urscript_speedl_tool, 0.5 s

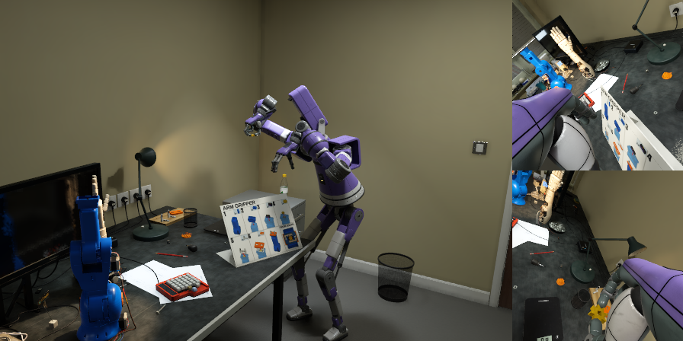R -17 379 2408, -2 100 -1, -94 -2 -35, 8, tips 18 30 107, 19 62 108, 7 44 66, -10 42 59. L 143 485 2077, 0 100 0, 87 0 49, 96, tips 15 12 123, 21 -106 124, 4 -106 125, -13 -107 122. Base. Camera 908, 0 23 97, 100 -1 0

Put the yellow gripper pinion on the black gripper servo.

speedl(in_tool([0.000, 0.000, 0.000, 0.00, 0.00, 0.00]), a=5) # right
rq_move(241) # right
set_thumb([0.000, 0.000, 0.000]) # right
set_index([0.000, 0.000, 0.000]) # right
set_middle([0.000, 0.000, 0.000]) # right
set_ring([0.000, 0.000, 0.000]) # right
speedl(in_tool([0.000, 0.000, 0.000, 0.00, 0.00, 0.00]), a=5) # left
rq_move(0) # left
set_thumb([0.000, 0.000, 0.000]) # left
set_index([0.000, 0.000, 0.000]) # left
set_middle([0.000, 0.000, 0.000]) # left
set_ring([0.000, 0.000, 0.000]) # left
set_base([-0.192, 0.157, 0.185])
